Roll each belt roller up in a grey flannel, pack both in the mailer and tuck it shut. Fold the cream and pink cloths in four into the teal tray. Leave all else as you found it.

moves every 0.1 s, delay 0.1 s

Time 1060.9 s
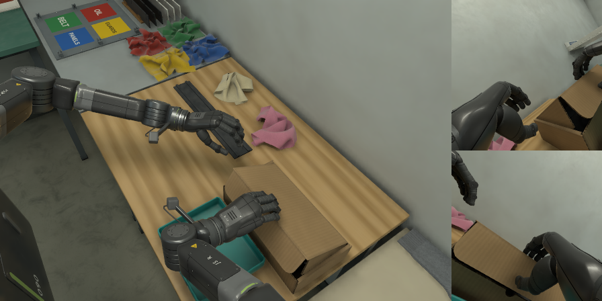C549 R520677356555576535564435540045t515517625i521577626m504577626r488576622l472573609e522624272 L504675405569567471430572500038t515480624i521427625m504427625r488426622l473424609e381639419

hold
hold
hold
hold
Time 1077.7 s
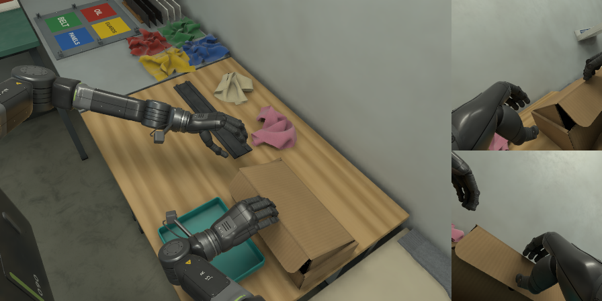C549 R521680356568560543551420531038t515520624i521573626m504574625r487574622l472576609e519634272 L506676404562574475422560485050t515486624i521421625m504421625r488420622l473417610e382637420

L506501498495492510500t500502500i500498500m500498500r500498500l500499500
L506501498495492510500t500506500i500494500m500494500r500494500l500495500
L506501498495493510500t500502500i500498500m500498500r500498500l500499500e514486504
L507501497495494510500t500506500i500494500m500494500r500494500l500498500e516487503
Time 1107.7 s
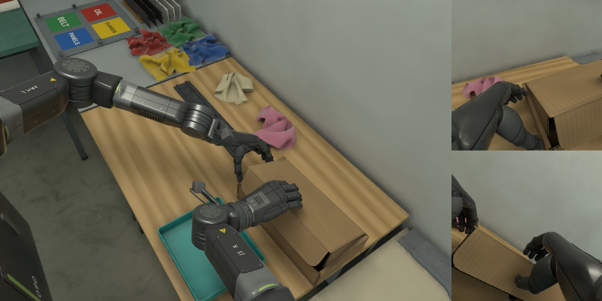C549 R532677362548582530569443544043t516518624i521576625m504576625r487576622l472579609e522624269 L520691399530588462419503442091t515506624i521399625m504401625r487400622l472402606e411631417

Li496512502
hold
Li496513502
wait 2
Rt502503500 Li496513502
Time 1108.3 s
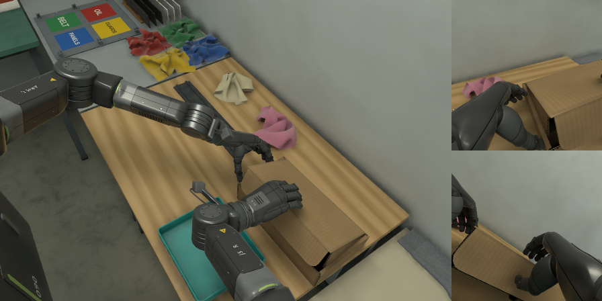C549 R532677362548582530569443544043t516517624i521576625m504576625r487576622l472579609e522624269 L520691399530588462419503442090t515506624i521400625m504401625r487400622l472402606e411631417

hold
Li496514502
Rt501503500
Rt501503501
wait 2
Li496515501
hold
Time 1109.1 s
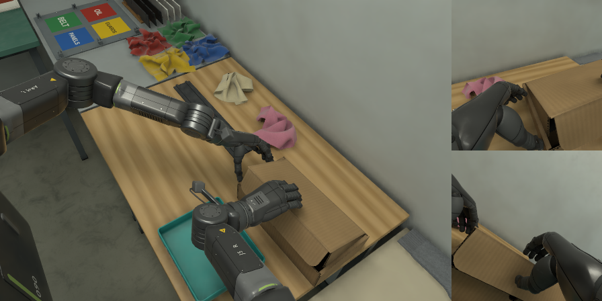C549 R532677362548582530569443544043t515518625i521576625m504576625r487576622l472579609e522624269 L520691399530588462419503442090t515506624i521400625m504401625r487400622l472402606e411631417

hold
Rt502503499 Li496515502
hold
hold
Li496516502
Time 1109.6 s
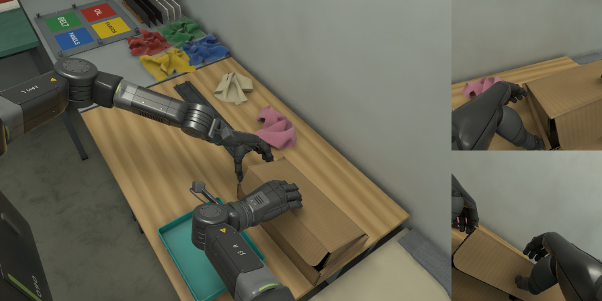C549 R532677362548582530569443544043t515518624i521576625m504576625r487576622l472579609e522624269 L521691399530588462419503442090t515506624i521400625m504401625r487400622l472402606e411631417

hold
Li496516503
hold
hold
hold
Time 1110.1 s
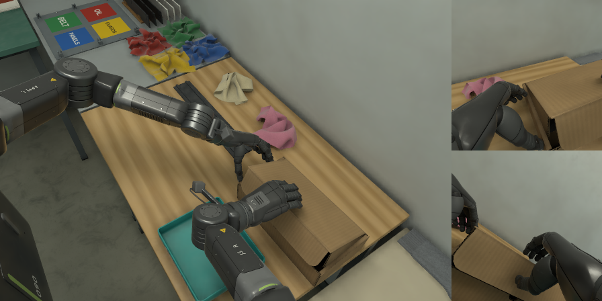C549 R532677362548582530569443544043t515518624i521576625m504576625r487576622l472579609e522624269 L521691399530588462419503442090t515506624i521401626m504401625r487400622l472402606e411631417

hold
hold
hold
Li496516501
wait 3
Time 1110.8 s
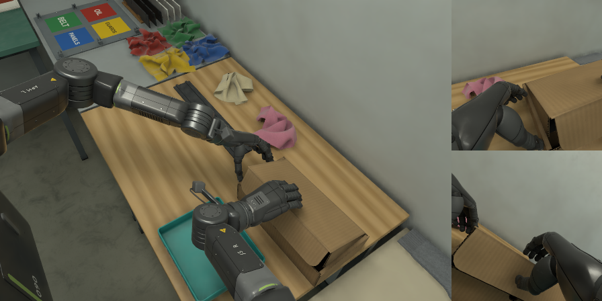C549 R532677362548582530569443544043t515518624i521576625m504576625r487576622l472579609e522624269 L521691399530588462419503442090t515506624i521401625m504401625r487400622l472402606e411631417

hold
hold
hold
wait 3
Li496516502
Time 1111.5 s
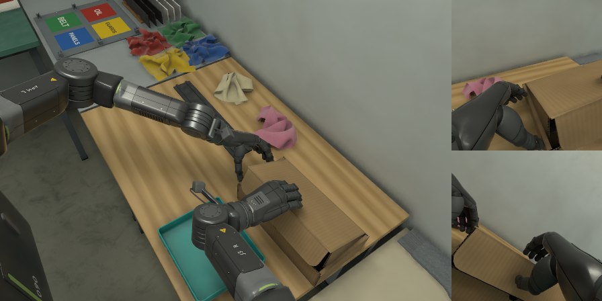C549 R532677362548582530569443544043t515518624i521576625m504576625r487576622l472579609e522624269 L521691399530588462419503442090t515506624i521401625m504401625r487400622l472402606e411631417

Rt502503500
hold
hold
hold
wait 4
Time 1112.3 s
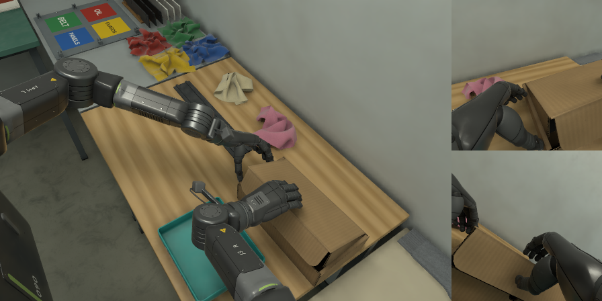C549 R532677362548582530569443544043t515518624i521576625m504576625r487576622l472579609e522624269 L521691399530588462419503442090t515506624i521401625m504401625r487400622l472402606e411631417

hold
hold
hold
hold
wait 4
